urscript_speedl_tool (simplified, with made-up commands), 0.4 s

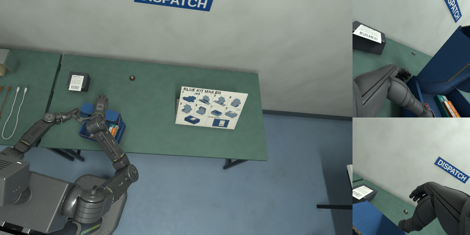R -288 1142 508, -16 87 46, 15 -44 89, 55, tips 13 6 104, 18 73 105, 3 73 105, -11 74 102, -22 72 92. L -416 1360 505, 91 33 -25, -21 -15 -96, 81, tips 21 11 103, 18 -89 104, 3 -90 106, -10 -90 102, -24 -88 86. Base. Camera 2227, 11 93 36, 99 -12 0

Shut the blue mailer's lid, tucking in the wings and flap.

right: speedl(in_tool([0.000, -0.066, 0.011, 0.15, -0.01, 0.02]), a=5)
right: rq_move(83)
right: set_thumb([0.000, 0.000, 0.000])
right: set_index([0.000, 0.000, 0.000])
right: set_middle([0.000, 0.000, 0.000])
right: set_ring([0.000, 0.000, 0.000])
right: set_little([0.000, 0.000, 0.000])
left: speedl(in_tool([0.000, 0.001, 0.000, 0.00, 0.00, 0.00]), a=5)
left: rq_move(25)
left: set_thumb([0.000, 0.000, 0.000])
left: set_index([0.000, 0.000, 0.000])
left: set_middle([0.000, 0.000, 0.000])
left: set_ring([0.000, 0.000, 0.000])
left: set_little([0.000, 0.000, 0.000])
set_base([0.000, 0.000, 0.000])
